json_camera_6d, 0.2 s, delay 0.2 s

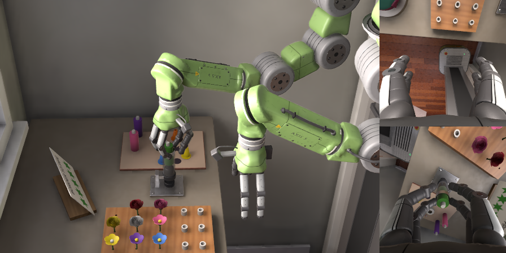R -49 62 1591, 0 80 61, -84 33 -43, 22, tips 18 -19 147, 18 19 146, -18 19 147, -18 -20 147. L 138 156 1386, 0 80 60, -8 -60 79, 126, tips 18 74 147, 18 -74 147, -18 -74 147, -18 74 147. Base. Camera 1168, 0 -80 -60
{"right": {"position": [-0.049, 0.062, 1.591], "rotation": [0.544, 0.509, -0.667, -0.839, 0.329, -0.434], "gripper": 0.022, "thumb": [0.018, -0.019, 0.147], "index": [0.018, 0.019, 0.146], "middle": [-0.018, 0.019, 0.147], "ring": [-0.018, -0.020, 0.147]}, "left": {"position": [0.138, 0.156, 1.386], "rotation": [-0.996, 0.049, -0.069, -0.085, -0.603, 0.793], "gripper": 0.126, "thumb": [0.018, 0.074, 0.147], "index": [0.018, -0.074, 0.147], "middle": [-0.018, -0.074, 0.147], "ring": [-0.018, 0.074, 0.147]}, "base": [0.000, 0.000, 0.000]}

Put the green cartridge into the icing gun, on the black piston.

{"right": {"position": [-0.050, 0.063, 1.592], "rotation": [0.544, 0.509, -0.668, -0.839, 0.328, -0.434], "gripper": 0.032, "thumb": [0.018, -0.025, 0.147], "index": [0.018, 0.025, 0.146], "middle": [-0.018, 0.020, 0.145], "ring": [-0.018, -0.020, 0.145]}, "left": {"position": [0.138, 0.156, 1.386], "rotation": [-0.996, 0.049, -0.069, -0.085, -0.603, 0.793], "gripper": 0.126, "thumb": [0.018, 0.074, 0.147], "index": [0.018, -0.074, 0.147], "middle": [-0.018, -0.074, 0.147], "ring": [-0.018, 0.074, 0.147]}, "base": [0.000, 0.000, 0.000]}
